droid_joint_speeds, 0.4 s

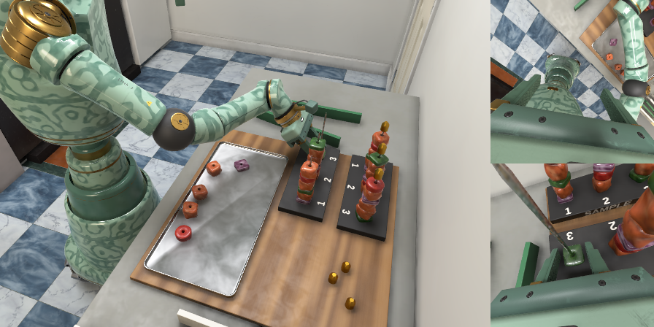R joints 57 25 -59 69 34 -83 -81, 671 -275 866, 61 -35 -71, -50 -86 -1, 46. L joints 132 1 -87 88 164 -115 127, 342 -67 1237, 0 0 -100, 0 -100 0, 110. Torso joints 347. Base. Camera 340 -984 1539, 12 71 -69, 98 -17 0

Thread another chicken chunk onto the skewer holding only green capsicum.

[-0.20, 0.17, 0.12, 0.60, 0.12, -0.48, 0.28, 0.58, 0.00, 0.00, 0.00, 0.00, 0.00, 0.00, 0.00, 0.00, 0.000, 0.000, 0.000, 0.000]
